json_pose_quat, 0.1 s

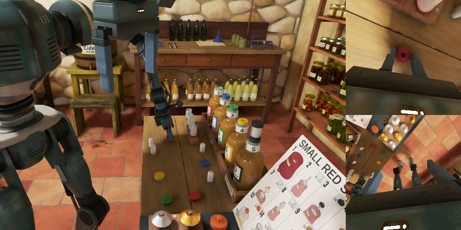R 526 -69 508, 0 0 -100, 0 -100 0, 110. L 298 462 31, 18 19 -97, 70 -71 -1, 36. Base. Camera 813 -419 655, -44 77 -45, 86 51 3
{"right": {"position": [0.526, -0.069, 0.508], "rotation": [0.000, -1.000, 0.000, 0.000], "gripper": 0.110}, "left": {"position": [0.298, 0.462, 0.031], "rotation": [0.052, -0.917, -0.377, -0.119], "gripper": 0.036}, "base": [0.000, 0.000, 0.000]}

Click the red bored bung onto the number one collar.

{"left": {"position": [0.299, 0.462, 0.031], "gripper": 0.033}}
